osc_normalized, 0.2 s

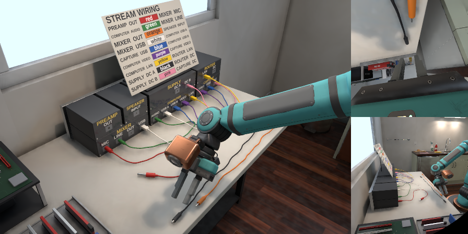R 531 268 74, -10 76 -64, -99 -13 0, 26. Camera 201 656 677, 56 -62 -56, -74 -67 0

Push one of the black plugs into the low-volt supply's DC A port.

[-0.004, 0.037, -0.138, 0.000, 0.002, -0.027, 0.52]
